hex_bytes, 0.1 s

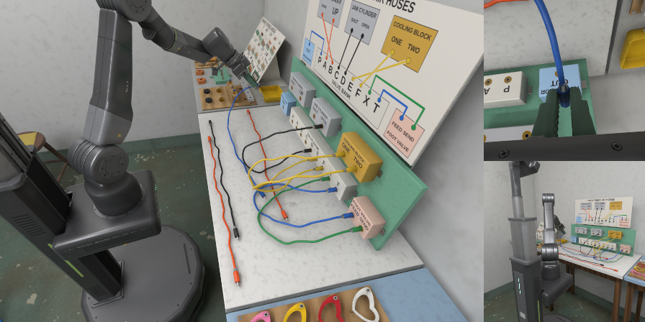R 48 463 990, 64 77 8, -12 0 99, 12. Base. Camera 1439, 0 68 74, 100 0 0

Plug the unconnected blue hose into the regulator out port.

8077D49267E388A7E7FFF800800800
